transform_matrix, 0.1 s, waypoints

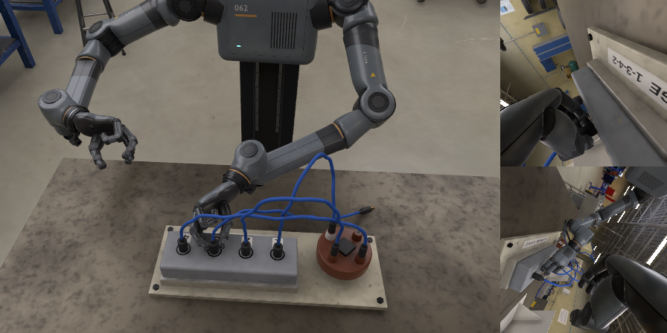R 573 -300 227, 89 43 -17, -42 90 10, 38, tips 17 20 124, 26 74 125, 6 74 125, -13 40 67. L 686 -62 106, 93 21 -31, -21 98 2, 14, tips 16 -32 123, 25 -63 125, 6 -62 125, -14 -42 56. Base. Camera 1185 77 856, -70 -8 -71, -11 99 0
right matrix: -0.193 -0.420 0.886 0.573 0.017 0.902 0.432 -0.300 -0.981 0.099 -0.167 0.227; gripper: 0.038; thumb: 0.017 0.020 0.124; index: 0.026 0.074 0.125; middle: 0.006 0.074 0.125; ring: -0.013 0.040 0.067
left matrix: -0.311 -0.214 0.926 0.686 -0.049 0.977 0.209 -0.062 -0.949 0.020 -0.315 0.106; gripper: 0.014; thumb: 0.016 -0.032 0.123; index: 0.025 -0.063 0.125; middle: 0.006 -0.062 0.125; ring: -0.014 -0.042 0.056
base: 0.000 0.000 0.000

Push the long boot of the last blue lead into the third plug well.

right matrix: -0.192 -0.421 0.887 0.572 0.017 0.902 0.431 -0.299 -0.981 0.098 -0.166 0.227; ring: -0.013 0.040 0.066
left matrix: -0.313 -0.216 0.925 0.686 -0.035 0.976 0.216 -0.062 -0.949 0.035 -0.313 0.109; gripper: 0.000; thumb: 0.022 -0.069 0.104; index: 0.023 -0.042 0.117; middle: 0.006 -0.043 0.115; ring: -0.013 -0.042 0.057
